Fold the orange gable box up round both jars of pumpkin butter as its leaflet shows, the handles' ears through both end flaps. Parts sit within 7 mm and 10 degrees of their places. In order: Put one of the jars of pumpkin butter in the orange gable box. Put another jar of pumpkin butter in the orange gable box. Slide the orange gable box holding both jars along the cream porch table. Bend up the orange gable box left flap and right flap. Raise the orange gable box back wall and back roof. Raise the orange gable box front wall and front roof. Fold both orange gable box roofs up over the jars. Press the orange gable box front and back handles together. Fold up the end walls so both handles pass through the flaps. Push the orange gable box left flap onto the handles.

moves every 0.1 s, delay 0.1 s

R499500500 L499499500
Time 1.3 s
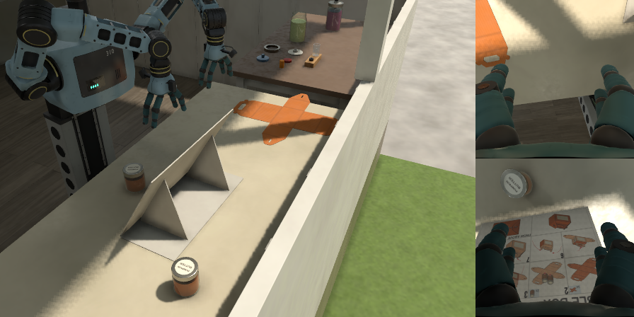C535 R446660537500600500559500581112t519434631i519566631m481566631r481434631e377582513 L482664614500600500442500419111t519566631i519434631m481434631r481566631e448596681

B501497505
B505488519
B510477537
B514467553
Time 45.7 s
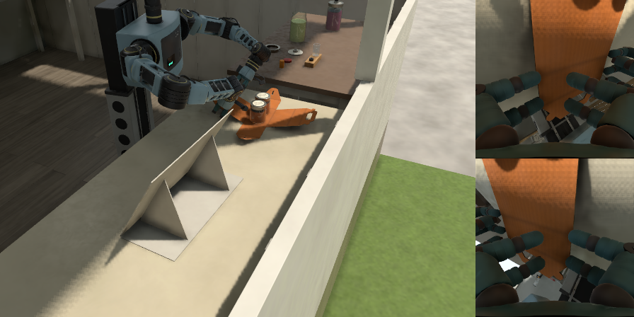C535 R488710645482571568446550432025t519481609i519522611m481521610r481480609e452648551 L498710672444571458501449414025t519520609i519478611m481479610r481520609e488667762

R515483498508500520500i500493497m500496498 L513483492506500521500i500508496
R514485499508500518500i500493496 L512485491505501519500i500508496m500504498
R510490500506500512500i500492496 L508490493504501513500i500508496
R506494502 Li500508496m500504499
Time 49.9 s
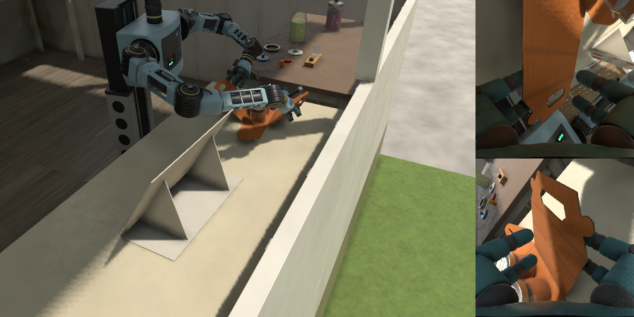C535 R555699628542553574549555432049t518467616i519532616m481533617r481468615e461661562 L497699667459553426549444433050t519533616i519466617m481468616r481532616e479664772

R465470500504473482500m500511508 L533470500496475518500t500505506i500490508
R463472499504472483500t500496509i500504510m500508510r500493510 L534472501497474517500t500504508i500493509m500495509r500507509
R462475499503471485500t500497506i500505508m500501505 L535475501498473515500t500504506i500499505m500495509r500504507
R462478499502470487500t500497505i500504508m500498504r500497506 L535478501499471513500t500503506i500501504m500496509r500503506
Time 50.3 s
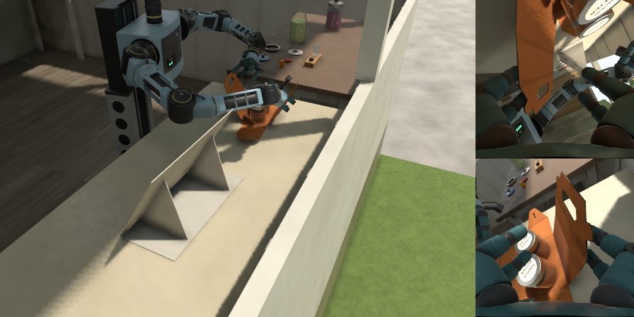C535 R543689628528543586577544454066t518460625i519541625m481546627r481459625e456664557 L509689666473543413577455454069t519540625i519455626m481458625r481541625e477662774

R462482500501469489500i500503506 L535482501499470512500t500502503i500503502m500498505
R463485500499469490500i500500501m500496501 L534486500500469510500m500501501
R465488501498468491500i500498499e512493509 L533489499502469508500i500504501m500502499
R467492504498473494500m500496500e509492506 L529491496502475506500m500501498e503490500
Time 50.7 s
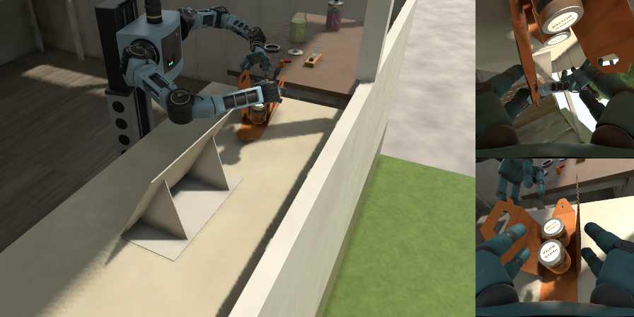C535 R530683628503541591593532483071t518457629i519544631m481545629r481457629e455664557 L522683666499541409593468485071t518543629i519456629m481456631r481543629e475658777

R471497507i500499498 L526495493501484503500
R478499514i500500499 L519498487m500500499
R488500520 L509500479500498500500i500502500
R497500527500499500500 L500500473500501500500
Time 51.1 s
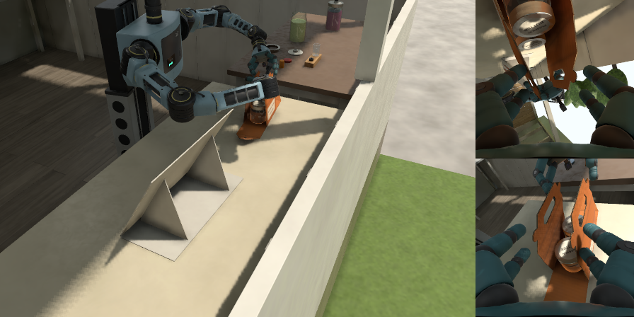C535 R521681631487542590596528500070t518457629i519543629m481542629r481457629e456662557 L531681664514542410596472501069t518543629i519457630m481457629r481543629e477656775

R502501530500500499500 L495500470
R500502531499502499500 L498502470501502501500
R494503530499503498500 L503503470501503502500
R488504527500505500500 L509505472501504500500i500501499
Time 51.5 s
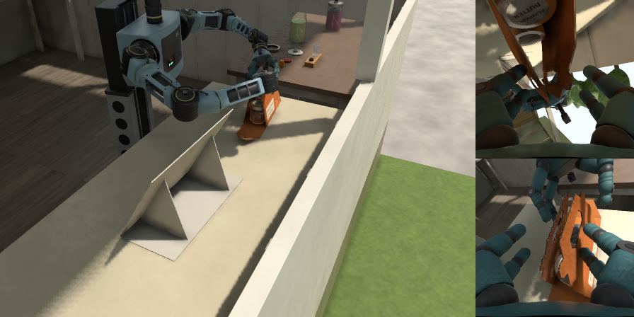C535 R522682641488543589596527500070t518457629i519543629m481542629r481457629e459663560 L530682654512543410596473499068t518543629i519458629m481457629r481543629e484659770

R485505523501505503500m500499500 L512506476500504497500
R486507518501504505500 L512507482499503494500i500502500
R489510513501502504500 L508508489i500506500
R493514508m500491501 L505512494i500509501
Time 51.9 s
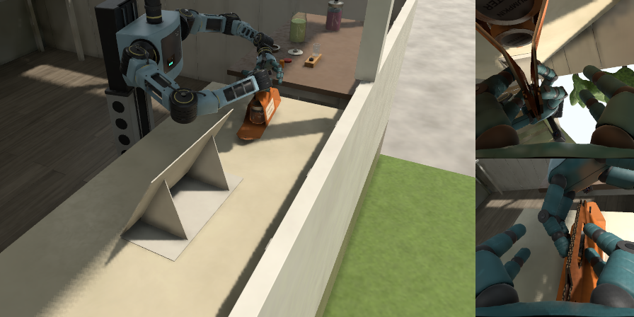C535 R518683648492543590595529494070t518457629i519543629m481549628r481457629e457664559 L534684646508543410595471494075t518543629i519451628m481457629r481543629e490662762

R497517504m500489501 L502517498i500510501
R499520501500499500500i500499500m500488501 L499520500500499501500i500510502
R503524499499499497500m500487501 L497524501501500504500i500511502
R504520498499499496500m500486501 L497520502502500504500i500512502
